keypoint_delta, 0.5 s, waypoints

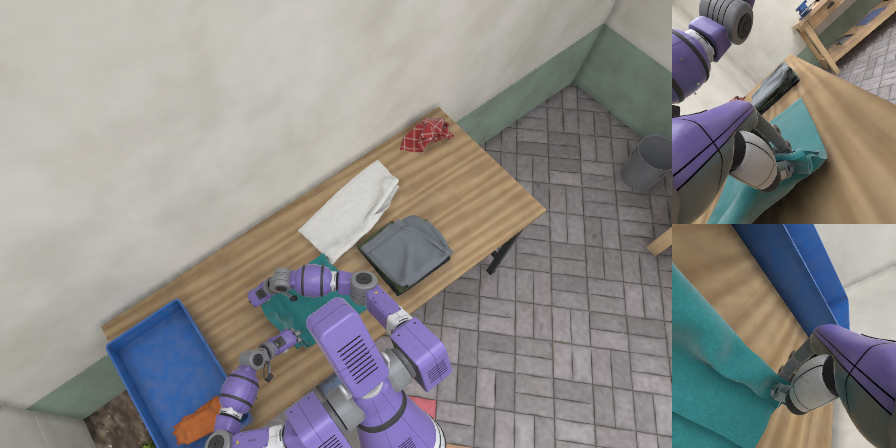R -382 1897 593, -18 92 35, -83 5 -56, 0, tips 21 45 122, 22 60 127, 5 53 125, -13 49 122. L -246 1905 420, 16 96 25, -78 27 -56, 0, tips 17 -47 121, 24 -60 126, 4 -57 124, -12 -52 122. Base. Camera 1983, -4 90 43, 100 5 0

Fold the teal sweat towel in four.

R485518489500500500500500500t500532480i497472487m500489494r500500500 L484517489499501499499501500t503472483i496527488m500510495r500499500 B500500500
